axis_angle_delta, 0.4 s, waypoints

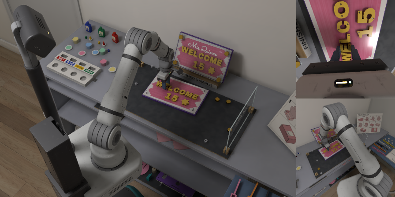R 591 230 43, 0 0 -100, -93 -36 0, 33. Base. Camera -318 -828 1487, 40 54 -74, 77 -63 -5

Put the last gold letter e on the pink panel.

position: 0.0 0.0 -0.5; gripper: 2.4
base: 0.0 0.0 0.0
